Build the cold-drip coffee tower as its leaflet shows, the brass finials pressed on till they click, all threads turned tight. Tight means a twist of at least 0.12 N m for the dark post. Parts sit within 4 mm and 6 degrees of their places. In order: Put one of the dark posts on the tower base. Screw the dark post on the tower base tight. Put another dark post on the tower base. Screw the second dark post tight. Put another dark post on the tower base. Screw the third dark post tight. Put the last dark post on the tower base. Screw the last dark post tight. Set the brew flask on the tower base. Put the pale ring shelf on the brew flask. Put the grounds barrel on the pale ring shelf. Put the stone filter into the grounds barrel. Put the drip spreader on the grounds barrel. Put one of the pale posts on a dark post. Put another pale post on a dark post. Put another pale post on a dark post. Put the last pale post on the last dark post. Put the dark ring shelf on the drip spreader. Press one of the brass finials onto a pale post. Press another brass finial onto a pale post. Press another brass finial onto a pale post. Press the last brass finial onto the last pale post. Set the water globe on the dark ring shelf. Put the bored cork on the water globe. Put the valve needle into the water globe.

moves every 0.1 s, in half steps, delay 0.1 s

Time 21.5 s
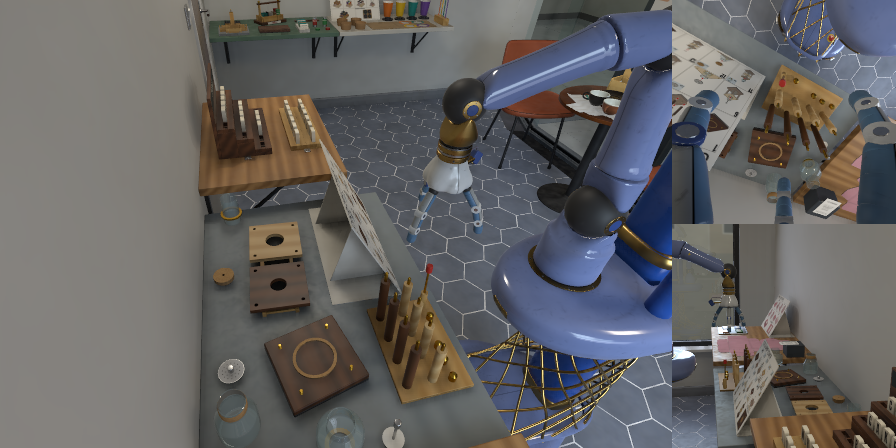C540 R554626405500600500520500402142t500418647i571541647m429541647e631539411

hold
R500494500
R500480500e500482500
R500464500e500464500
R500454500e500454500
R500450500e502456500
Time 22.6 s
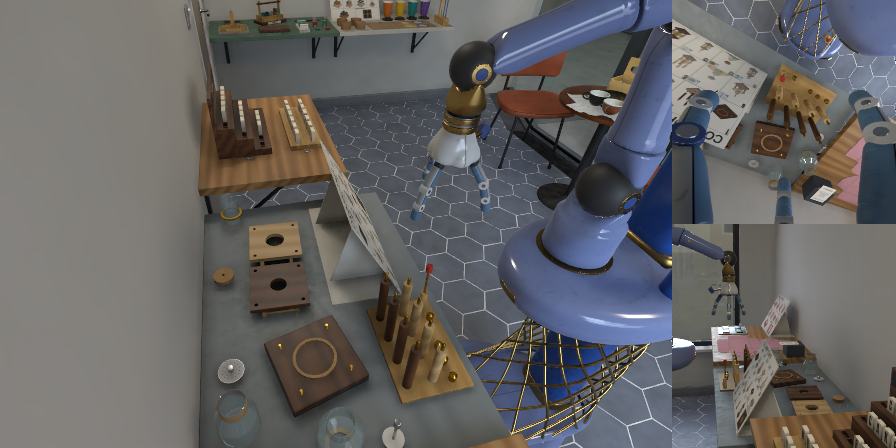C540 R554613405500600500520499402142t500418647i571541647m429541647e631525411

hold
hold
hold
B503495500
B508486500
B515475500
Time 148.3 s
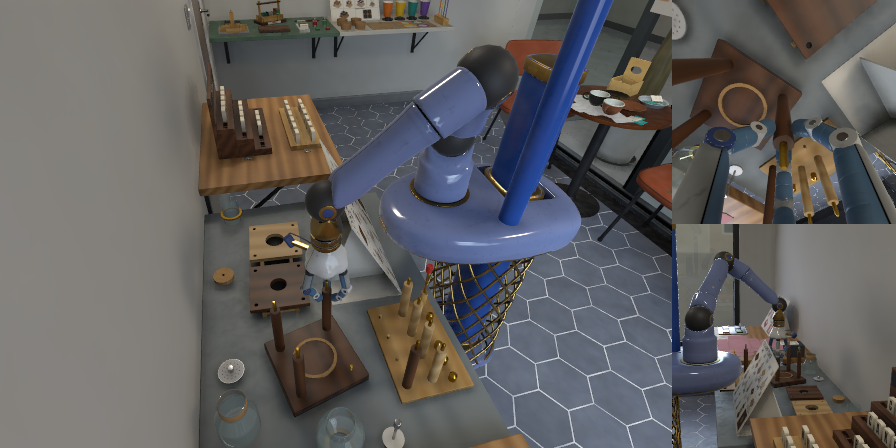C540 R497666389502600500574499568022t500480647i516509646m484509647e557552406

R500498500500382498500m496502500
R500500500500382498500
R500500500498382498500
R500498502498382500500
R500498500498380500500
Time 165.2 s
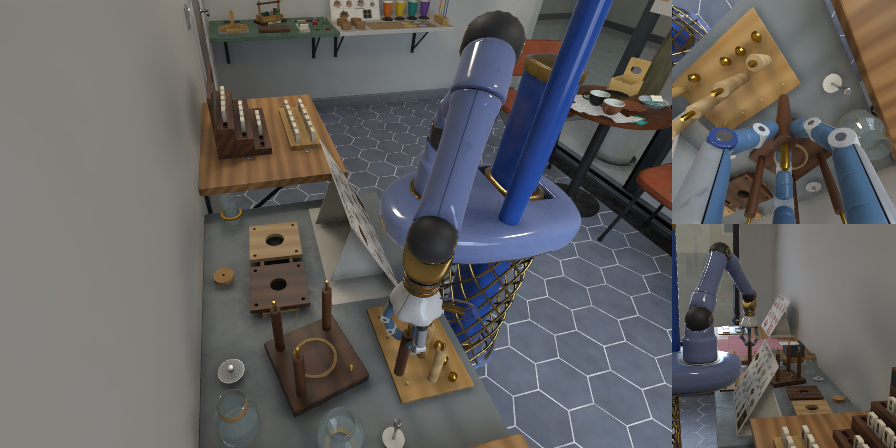C540 R535659357500600500434500425016t500484646i514508646m486508646e559543414

R478496506500410498500
R478496506500410500500
R478496504500410500500
R476496504500410500500
R476496506500410500500e473502510
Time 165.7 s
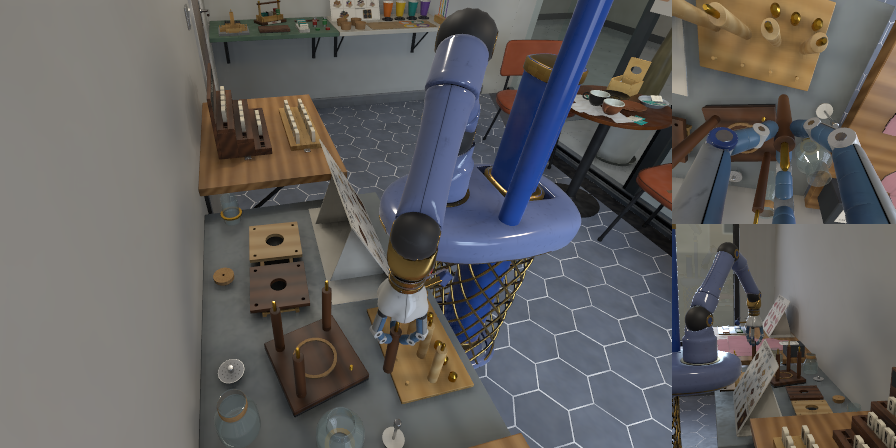C540 R529658358501600500511500401016t500484646i514508646m486508646e549543417

R478496506500410500500
R480496504500410500500
R478496504500410500500
R476496506500410500500
R478498506500410500500
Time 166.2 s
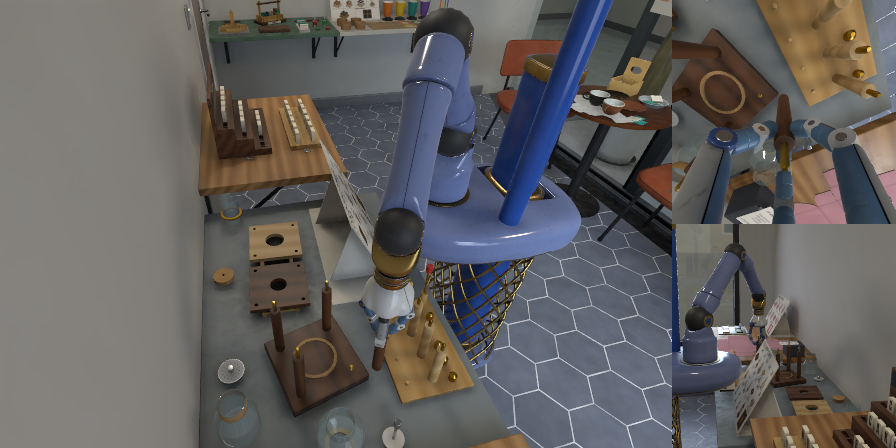C540 R523657360501600500581500442016t500484646i514508646m486508646e541544421

R478498504500410500500
R478496504500410500500
R478496506500410500500
R478496506500410500500
R478498506500410500500e473508514
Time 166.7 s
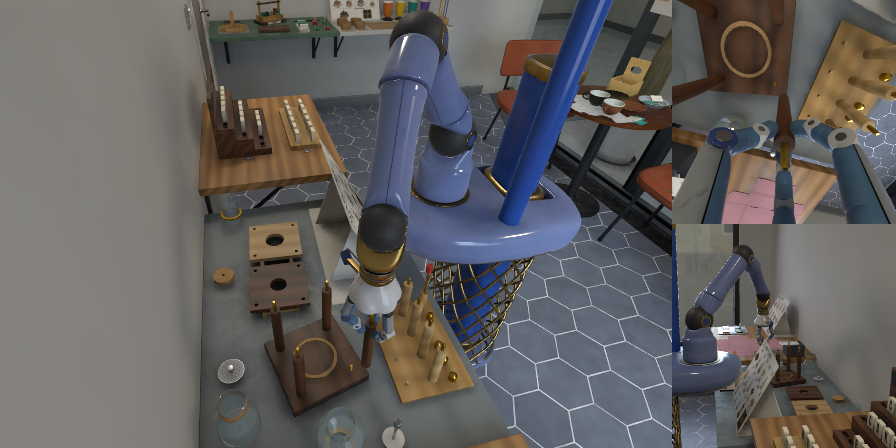C540 R518656361501600500598499522016t500484646i514508646m486508646e532546425

R478498506500410500500e473508514
R478500504500412500500e471512514
R478506504500420500500
R484516503500438500500
R490522503500458500500
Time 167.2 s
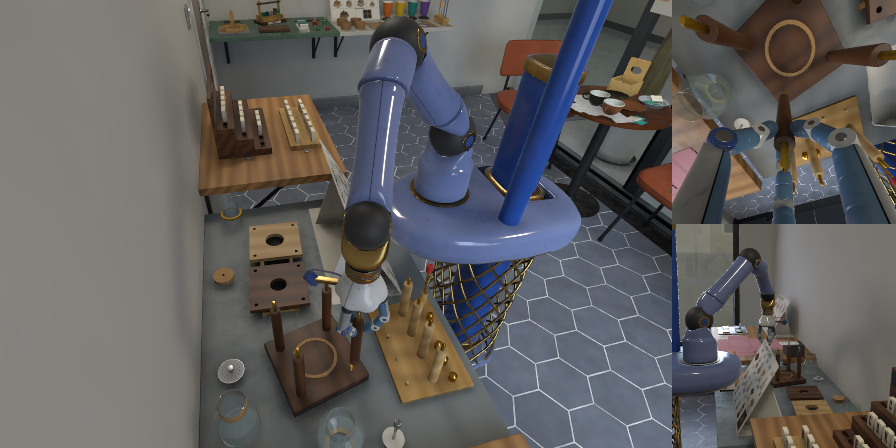C540 R512657362500600500554499584016t500484646i514508646m486508646e524550428

R496516502498480500500
R498506502498494500500
hold
hold
hold
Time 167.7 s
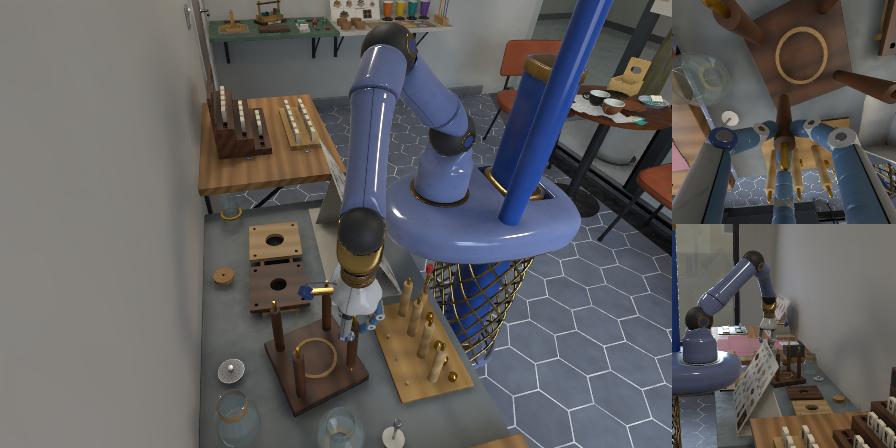C540 R511660362500600500542500591016t500484646i514508646m486508646e523551428

R502504500502500500500
R502508500
R500510502502500500500
R500510502
R500512502
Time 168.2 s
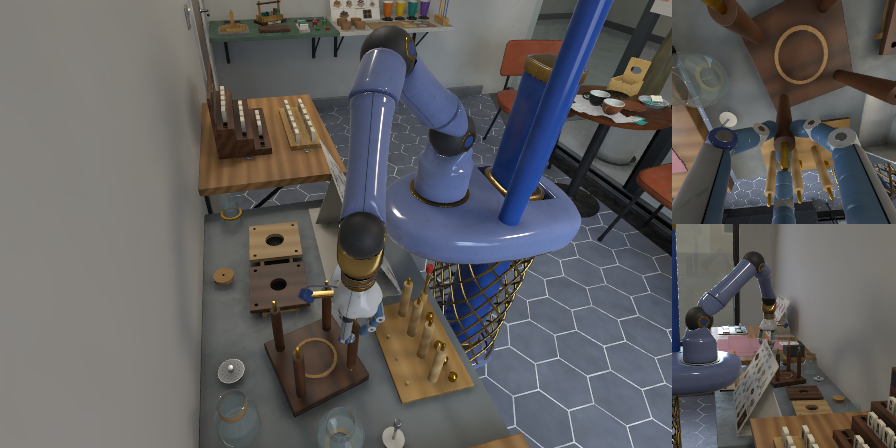C540 R511662362501600501542499591016t500484646i514508646m486508646e522552427

R500512500
R500510500
R500510500
R500510500
R500508500
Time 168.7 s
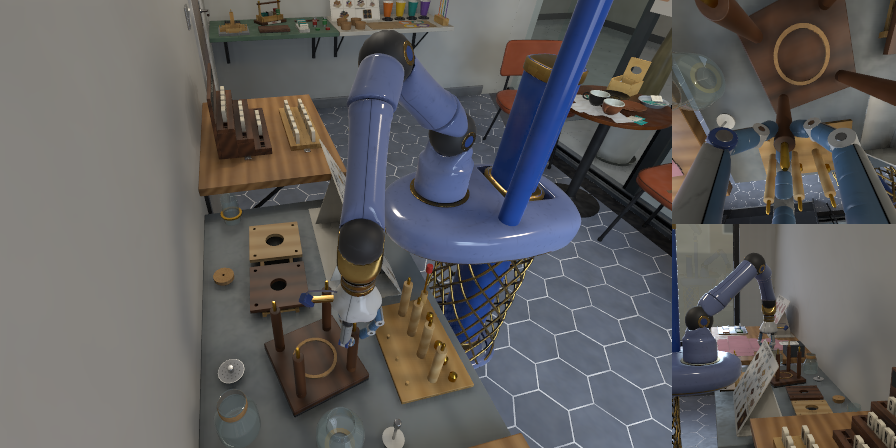C540 R511665362501600501542499591016t500484645i514508646m486508646e522554426

R500498500
hold
R500500500
hold
Rm517489490
hold
R500500502500516500500
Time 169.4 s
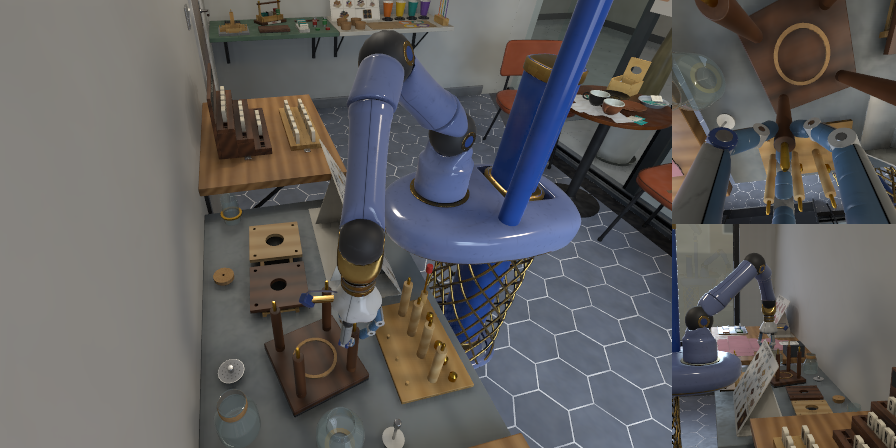C540 R511665362501600501542499591016t500484645i514508646m486508646e522554426

R500500502500558502500t500512495i483491491m516490491
R500500502500592502500
R498500502500606502500i484492491
R498500502500608500500m515491491
R498500502500608500500i485492491
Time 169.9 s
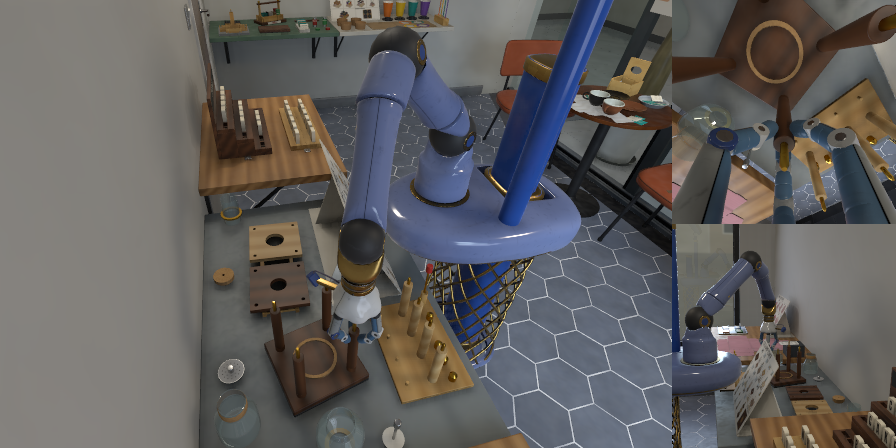C540 R511665363500600501593499536016t500484646i514508646m485508646e527551423

R498500502500608502500
R500502502500608502500
R500502502500608502500
R500500502500608502500
R498502502500608500500
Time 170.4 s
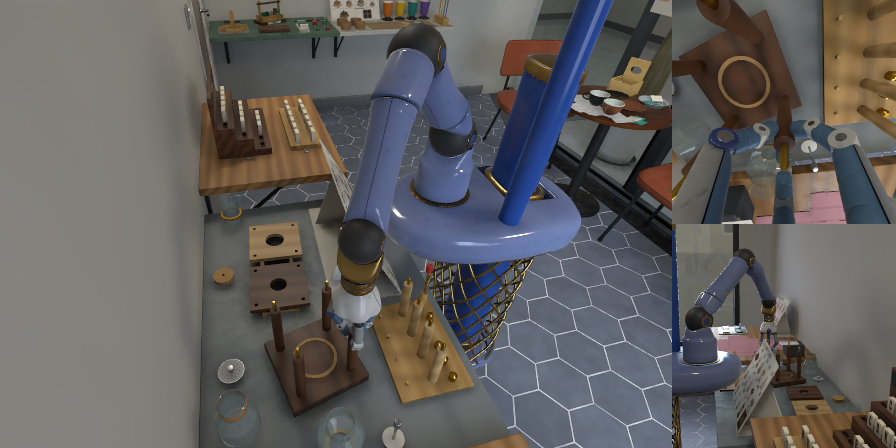C540 R511665363500600501580501441016t500485646i514508646m485508646e535549419

R498502500500608500500
R498502500500608502500
R500502500500608502500
R498500502500608502500
R498500502500608502500
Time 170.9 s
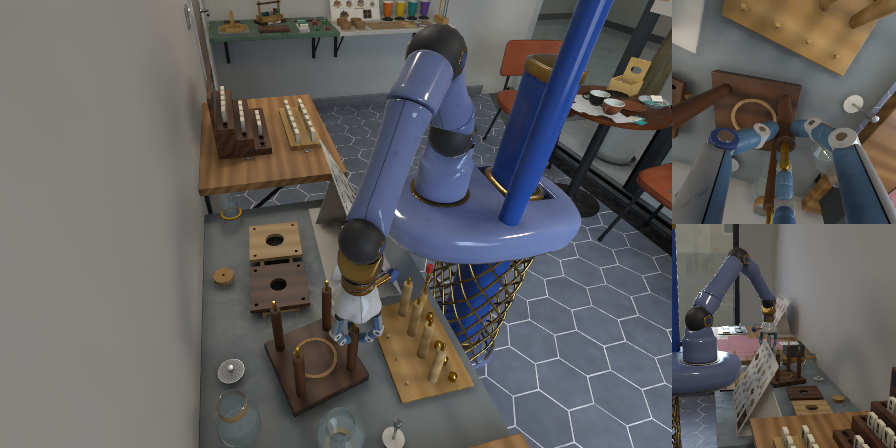C540 R511665363500600501493501400016t500485646i515508646m486509646e542549415

R498502500500608502500
R498502500500608500500
R498502500500608502500
R498502502500608502500
R498502502500608502500
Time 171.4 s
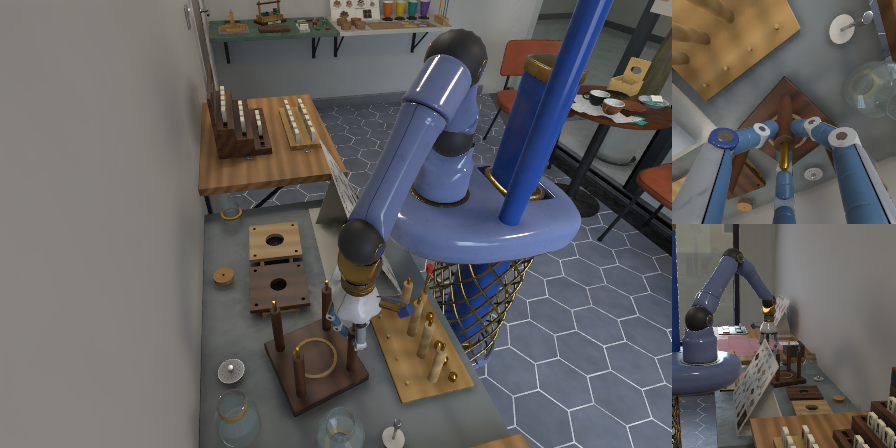C540 R511665363501600501412501452016t500485646i515508646m486508646e549550410

R498502502500608502500
R498502502500608502500i483493491m513490492
R498502502500608502500
R498502502500608504500
R498502502500606504500
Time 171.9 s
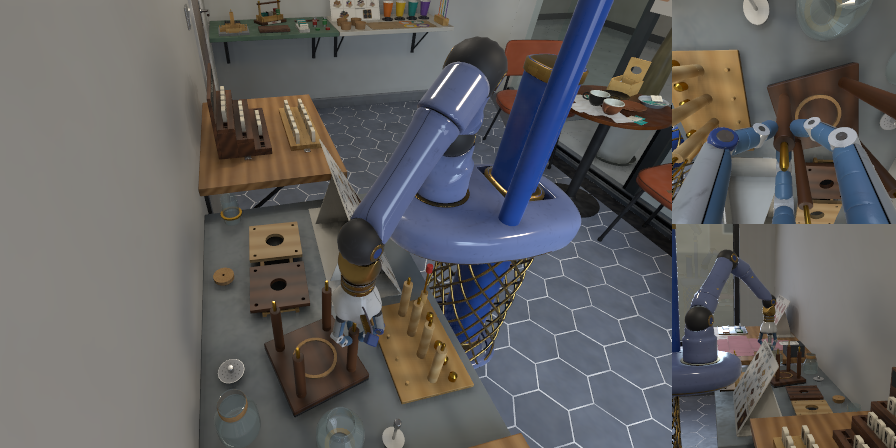C540 R511665362501600501412500548016t500484646i515508646m486508646e556552406

R498504502500608502500
R498504504500608502500
R498502504500608502500
R498504504500608502500
R498504504500608502500
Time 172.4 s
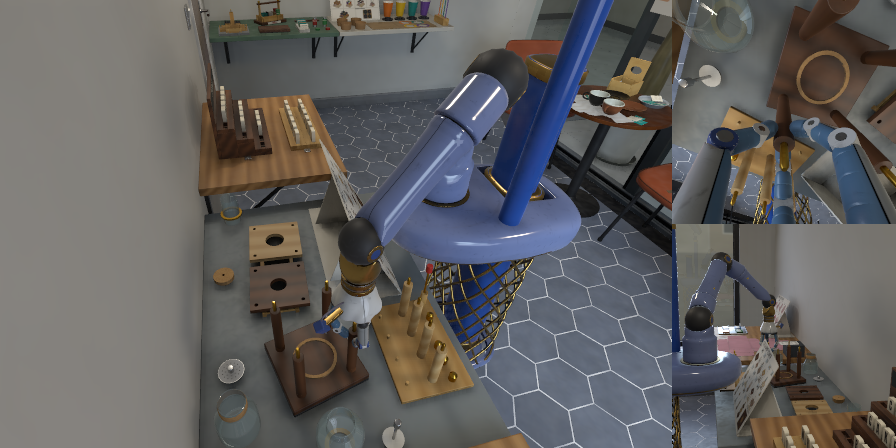C540 R511665362501600500493500600016t500484646i514508646m485507646e563555402

R498504502502608502500i485493492m515491492
R498504502502608502500
R500504504500608502500
R500502504500590502500
R500502502502550500500
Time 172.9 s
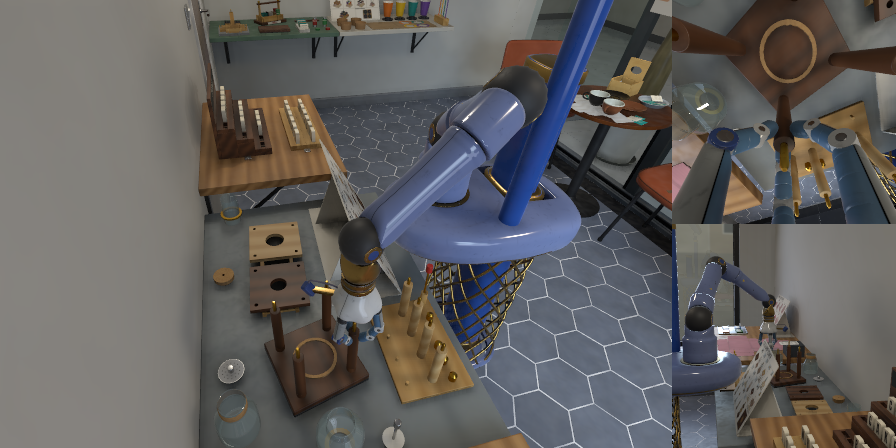C540 R511665363500600500577500563017t500484646i514508646m485507646e570560398

R500504502502516500500
hold
hold
R498502502500494498500t500508496i491495495m510495495
R500500502500490498500t500501499i498499499m502499499
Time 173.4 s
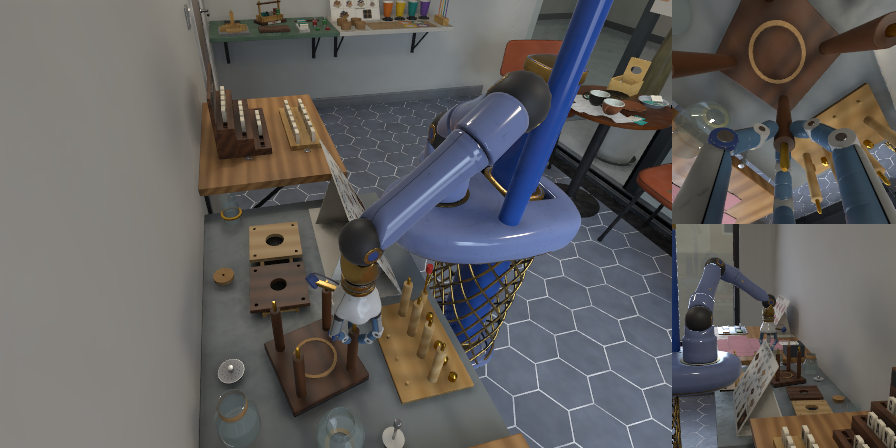C540 R511665363501600501581499558017t500484646i514509646m485508646e570560397

R500500502500488498500t500499500i501500500m499500500
R500500502500480500500t500498500i501500500m499501500
R500498500500444500500t500498500i502501500m499501500
R500498500500404498500t500498500i502501500m499502500
R500498500500386498500t500497500i504502500m497502500
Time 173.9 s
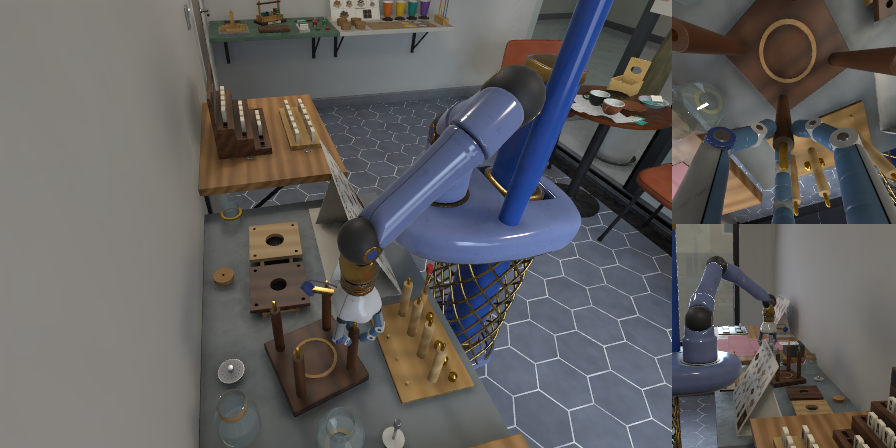C540 R511665363501600501550499587022t500481646i516510646m483509647e567557399

R500498502500384500500t500497500i503501500m498502500
R500498500500384500500e475482516
R500498500500382498500t500498500
R498500500500382498500i501501500
R500500502498382498500m499501500
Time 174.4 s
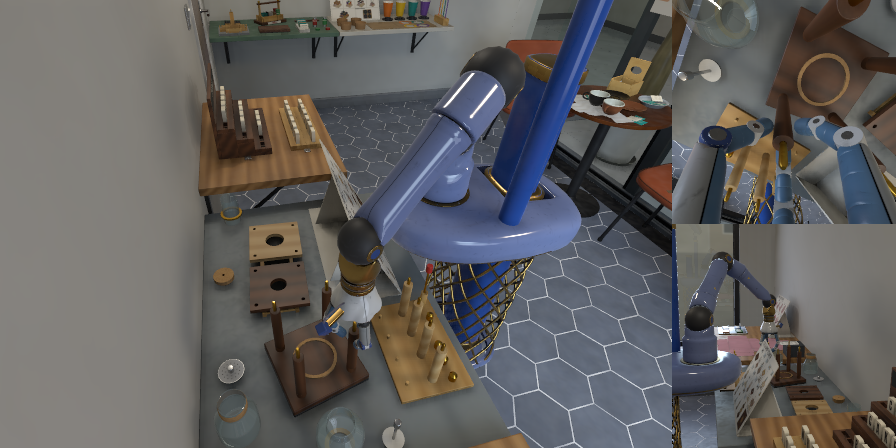C540 R511665363501600501447500585028t500478646i519511646m481511647e559553404

R500500502498384498500
R500498500500384498500
R498498500500384498500
R500498500500384498500e473494516
R500500500500384498500
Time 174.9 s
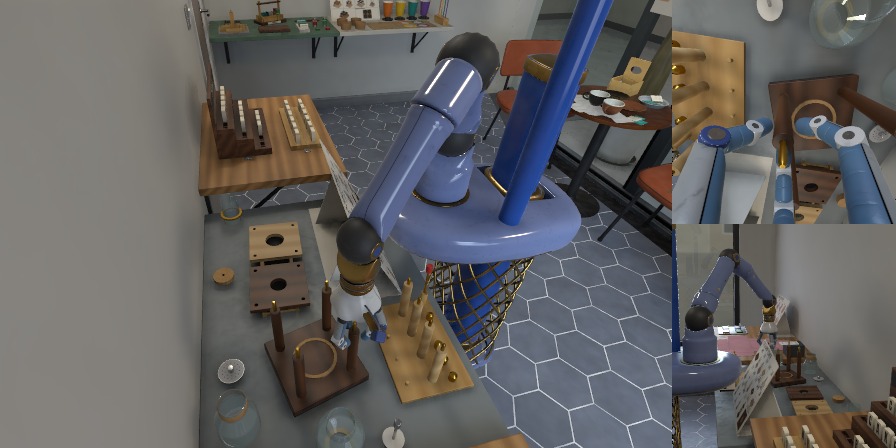C540 R511665363501600501400501493030t500477646i519512646m480511647e551550409

R500500500500384498500
R500500500498384498500
R500500500498384498500
R500498500500382500500
R500498500500382500500
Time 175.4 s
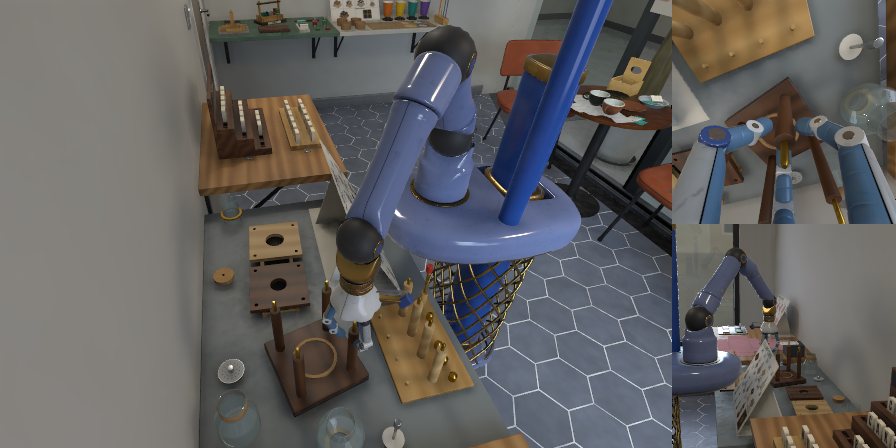C540 R511665363501600501460501409030t500477646i519512646m480511647e542549414

R500500502500384498500
R500500502500384498500
R500500500500384498500
R500500500500384498500e475504514
R500500500498384498500
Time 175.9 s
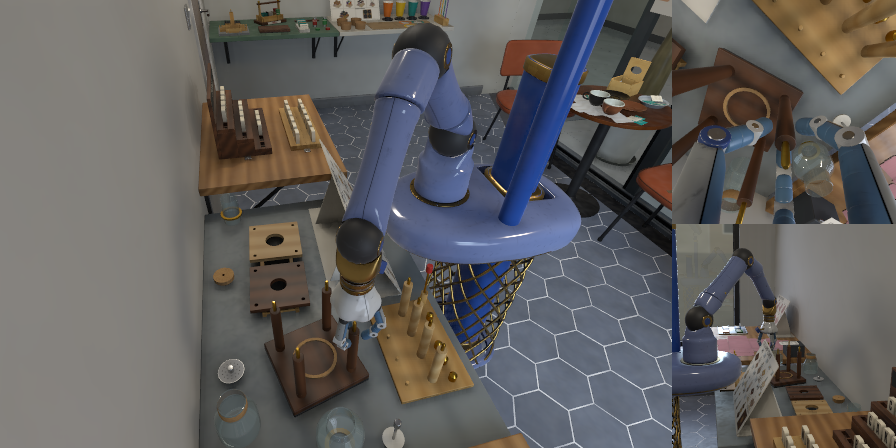C540 R511665363501600501562500421030t500477646i519512646m480511647e534549419

R500500500498384500500
R500500502498384500500
R500500502500384500500
R500500500500384498500
R500498498500384498500t500501500i499499500m502499500
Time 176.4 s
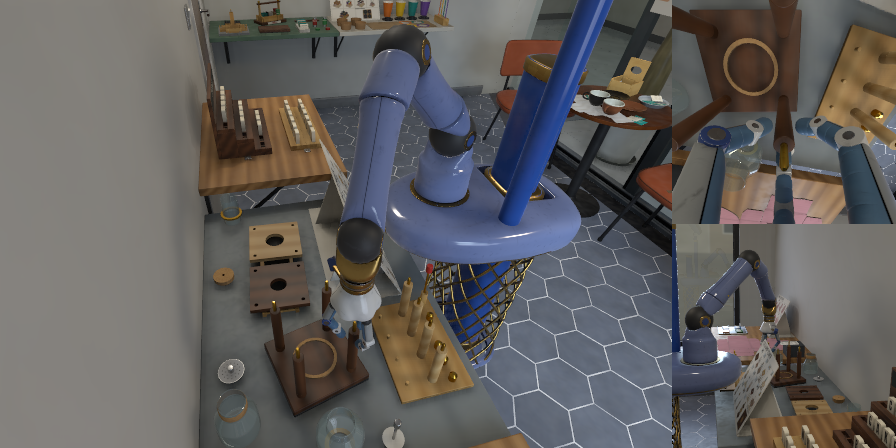C540 R511664363501600501598499517030t500477646i519512646m480511647e526552424

R500500500498384498500t500503499i497498499m504498498
R500500502498382500500t500501500i500499500m502499500
R500500502498382500500t500503499i497498499m504498498
R500500500500392500500t500507497i492495496m509495496
R500500500500432498500t500501500i499500500m501499500
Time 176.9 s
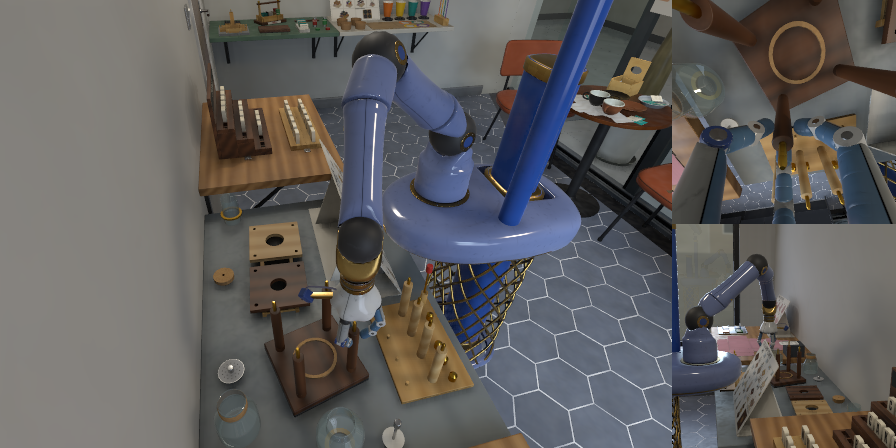C540 R511664363501600501533499594021t500481645i516509645m484509645e517556429

Rt500498502i503501502m497502502
R500500502500496500500t500496502i505503503m496503502
R500500500
Rt500503500i498499500m502499500
R500500500498504500500t500506500i495497500m504498500
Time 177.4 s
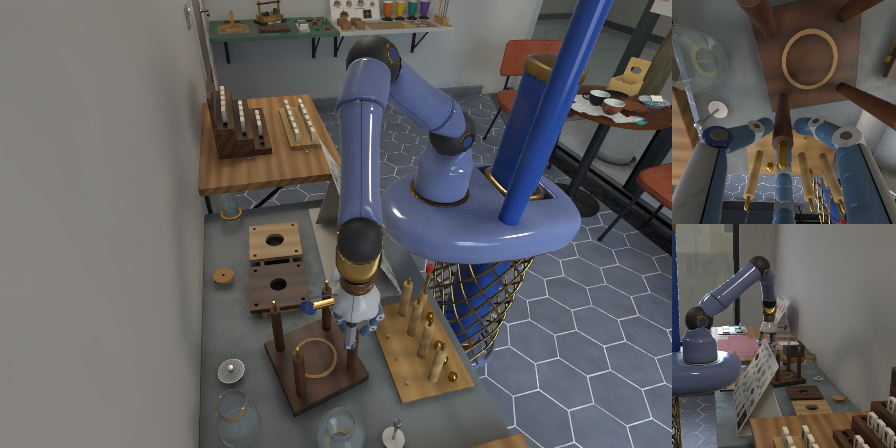C540 R511664363501600501522499598027t500479647i519511647m481511647e516557429

R502500500498506502500
R502500500500506502500t500506500i496497500m504497500
R500500500500514500500t500500499m500499500
R500500500500554500500t500506497i493496496m506496497
R500500500500594500500t500511494i487493492m512493493
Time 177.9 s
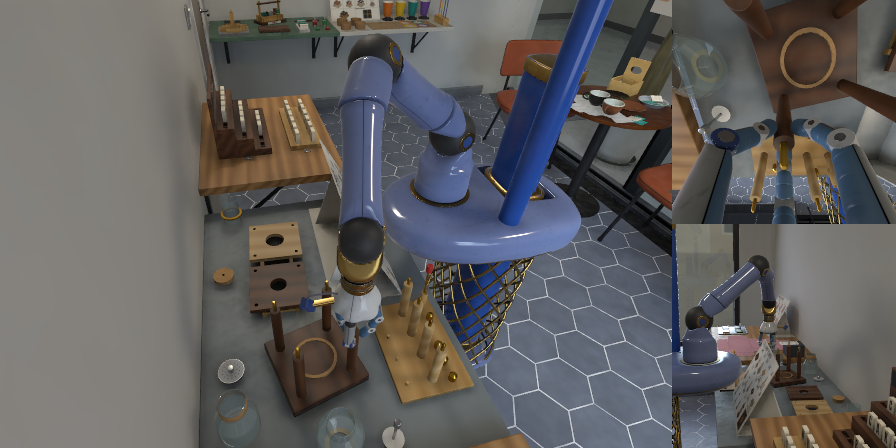C540 R511665363501600500540500591019t500482647i515507647m484509647e518555428

R500500500500612502500t500515493i483492490m517490490
R500500500500616502500
R500500500500618500500m515489491
R500500500500616500500
R500500500500616500500
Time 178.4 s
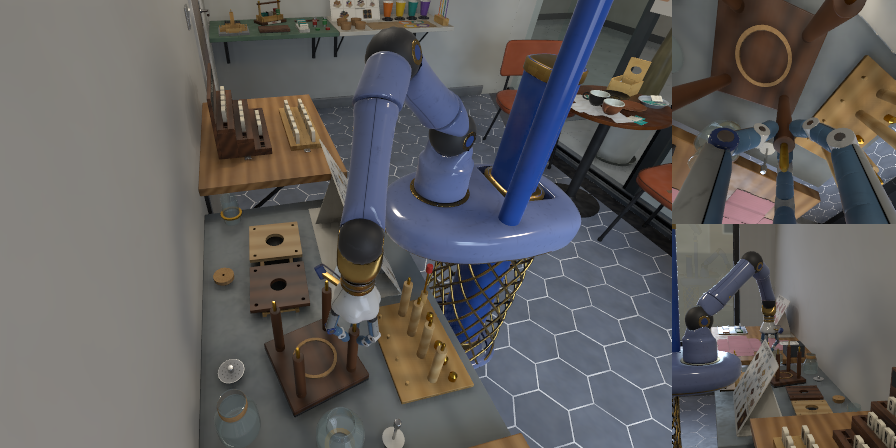C540 R511665363500600500600499509016t500485646i514507646m486510646e526552424

R500500500500616500500
R500500500500618502500
R500500500500618502500
R500500500500616500500
R500500498500616500500t500512494i483493491m515488491
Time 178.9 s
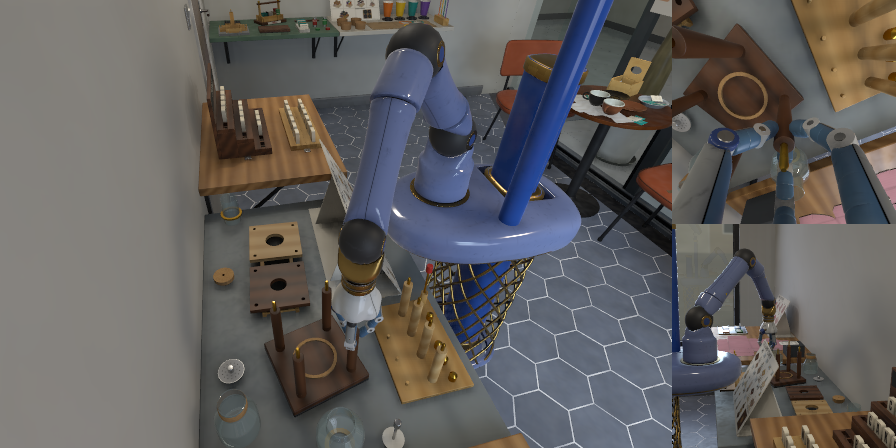C540 R511665363500600500555500416016t500485646i514507646m486510646e534549419

R498500498500616500500
R498500500500616502500
R498500500500616502500
R498500500500616500500
R498500500498616500500
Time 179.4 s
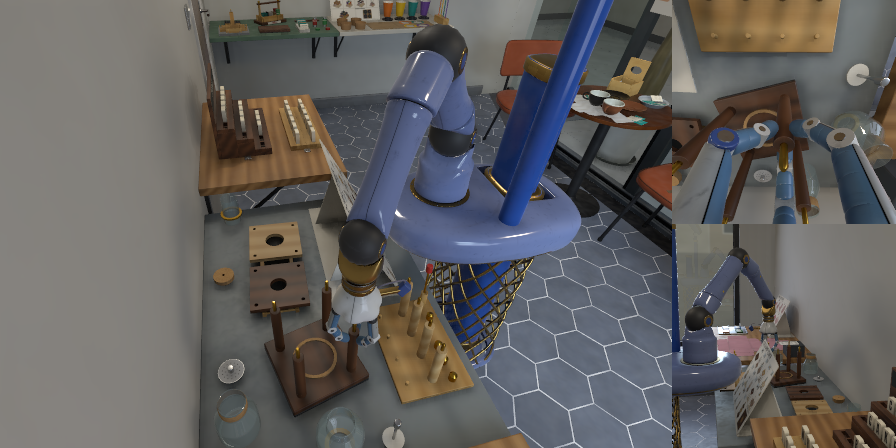C540 R511665362501600501452501412016t500484646i514507646m486509646e542549414

R498500500500616502500i483494491e538502479
R498500500500618502500
R498500502500618502500
R498500502500616500500
R498500502500616500500
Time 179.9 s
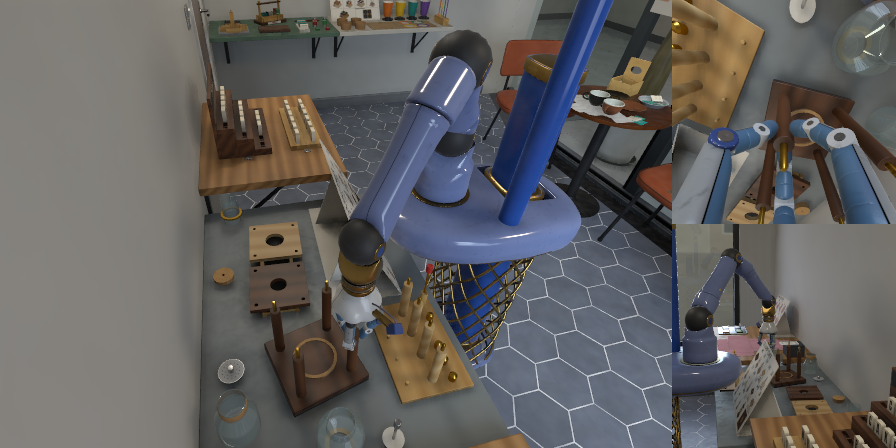C540 R511665362501600500400501501016t500484646i514507646m486509646e551550409

R498500502500616502500
R500500502500616502500
R500500502500616502500
R500500502500616502500
R500500502500616502500i483495491m515488490
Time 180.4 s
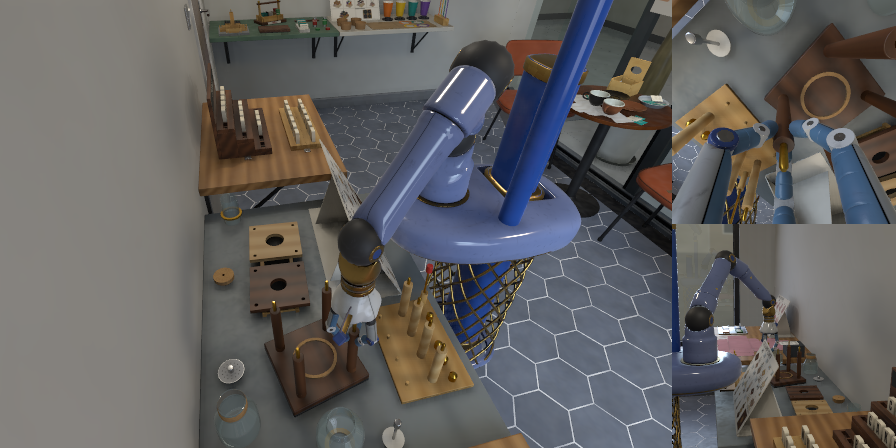C540 R511665362500600501453500588016t500484646i513507646m485509646e559553404

R500500502498616502500e536518479
R500500500498616502500
R502500500500618500500
R502500500500618500500
R502500500500608500500
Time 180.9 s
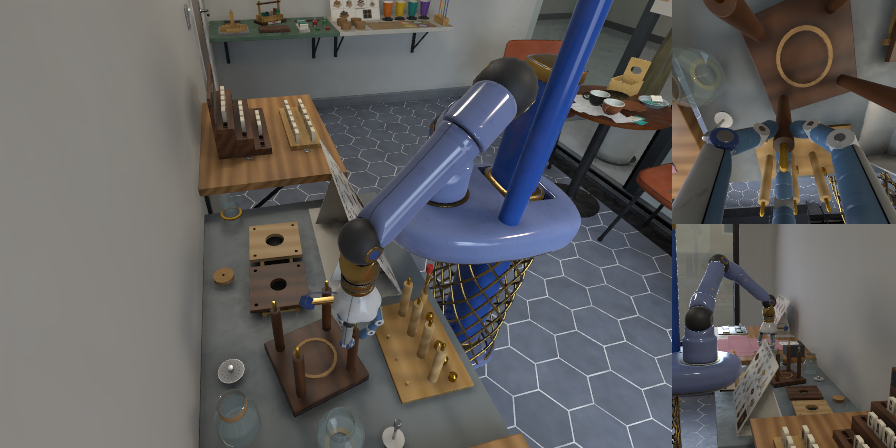C540 R511666363501600500556499583016t500484646i513508646m485508646e567558399

R502500500500568502500
hold
R500500500500504500500
hold
R502500498500498500500t500509496i487496494m512492493
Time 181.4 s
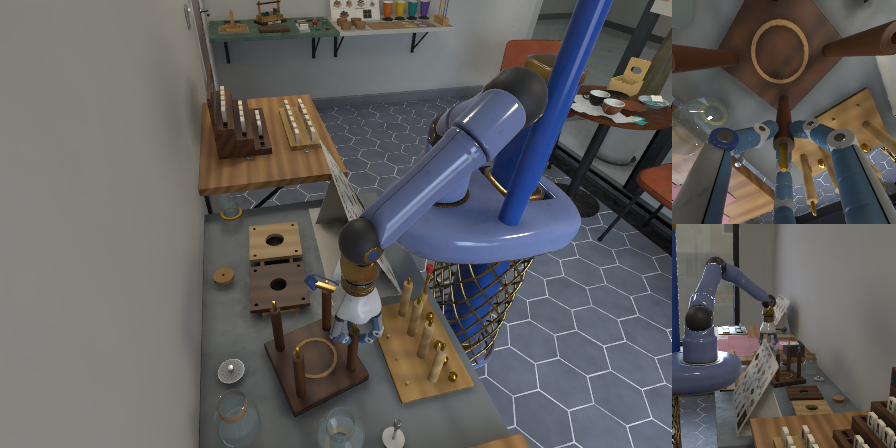C540 R511666363500600500579500561016t500484646i513508646m485508646e569559398

R502500500500494498500t500503499i496498498m504497498
R500498500500492498500t500499500i501500500m499500500
R500498500500488498500t500499500i501501500m499501500
R502498500500478498500t500498500i501501500m499501500
R500498500500444500500t500498500i502501500m498501500
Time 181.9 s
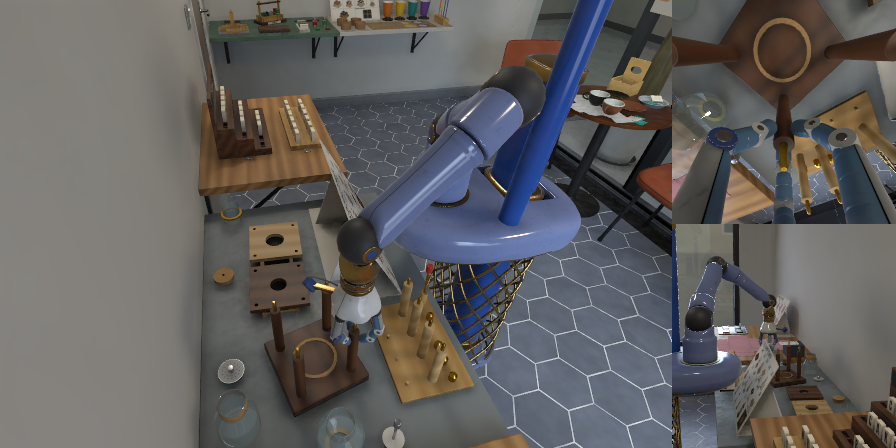C540 R511665362502600500572499569021t500482647i515509647m483509646e568559399

R500500500500406500500t500496500i504502500m497502500
R500500502500388500500t500496500i505502500
R498498502498384498500e473482516
R500498500498382498500i502501500
R500500500500382500500
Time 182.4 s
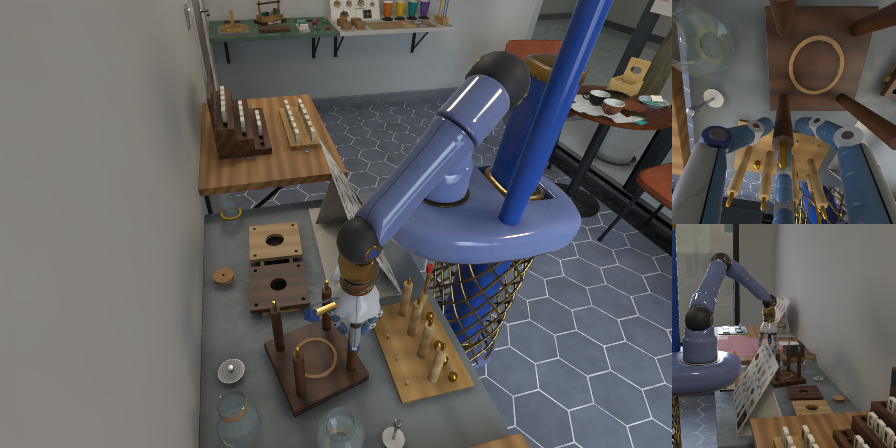C540 R511665363502600500482500598030t500477647i520512647m481511646e561554403

R500500500500384500500
R500498500500384498500
R498498502498384498500
R498498502498384498500
R500500500500384500500
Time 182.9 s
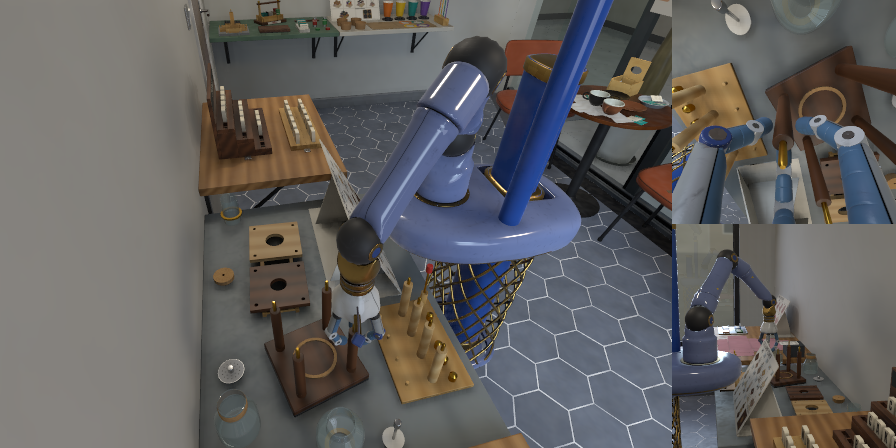C540 R511665363502600500405501531030t500477647i520512647m480511646e553550408

R500500500500384500500
R500500500500384498500
R500498500500384498500
R500498500498384498500
R500500500498382498500
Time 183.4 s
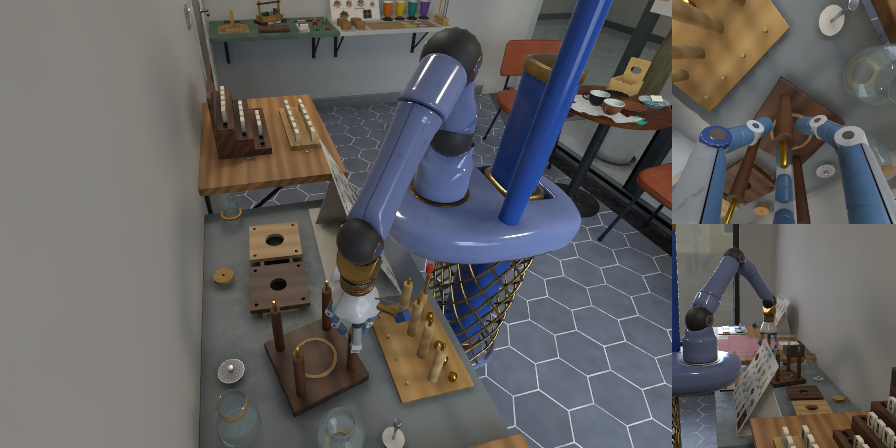C540 R511665363501600500428501430030t500477647i520512647m480511646e544549413

R500500502500384500500
R500500500500384500500e475502514
R500498500500384498500
R500500500500384498500
R500500502498382498500
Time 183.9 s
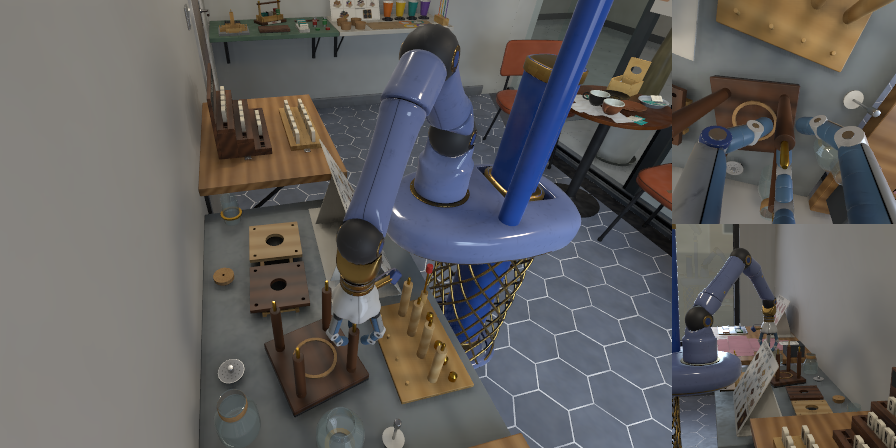C540 R511665363501600501528500404030t500477647i520512647m480511646e536549418

R500500500498382500500
R500500500498384500500
R500500500500384500500
R500500500500384500500
R500498500500384498500
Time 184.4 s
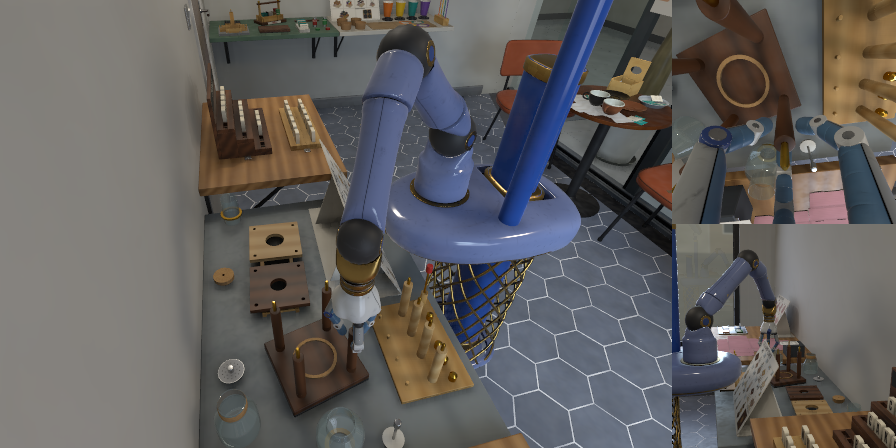C540 R511665363501600501598499480030t500477647i520512647m480511646e528551423

R500500500498384498500e471510516
R500500502498384498500t500501500
R502500502498382500500t500504498i495497498m504497498
R500500500498382500500t500501500i498499500m501499500
R500500500498384500500
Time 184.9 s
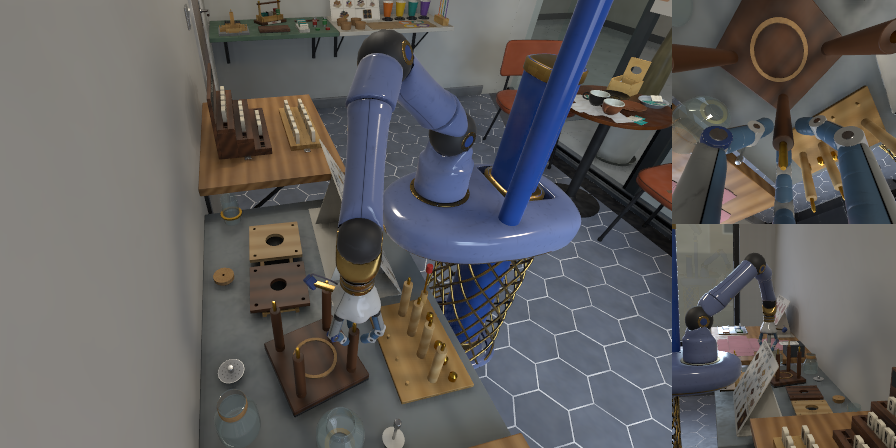C540 R511665363501600500564499577025t500480646i518510646m482510646e520555428

R500500500500392500500m499501501
R500500500500432500500
R500500500e487510509
R500498502500496498500e492504507
Re498500502
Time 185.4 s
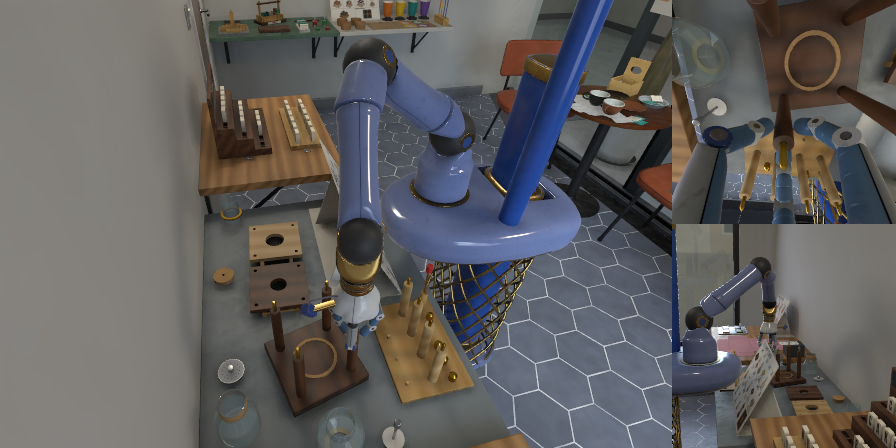C540 R511665363502600501516499599027t500478647i518511647m482511646e515558430

R500500500
Rt500503500i498499500m502499500
R500500498500502502500t500505500i496497500m504498500
R500500498500504502500t500506500
R502498500500508502500t500506500i496497500m504498500
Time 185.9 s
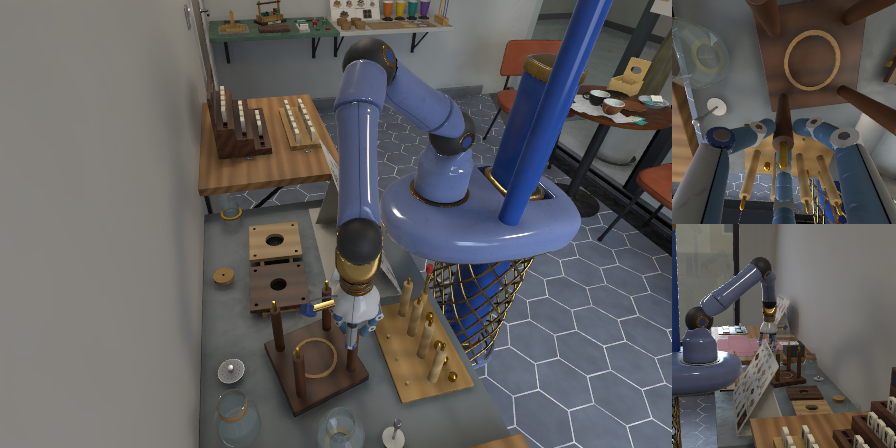C540 R511665362501600501518499598020t500482647i516509647m484509647e515558430

R500498500500516502500t500501500i498499500m500499500
R500500500500554500500t500505497i493497497m506496497
R500502500500594500500t500510494i487493492m512492493
R500502500500614500500t500513493i484492490m515491491
R500500500500618502500t500513494i483492491m516490491
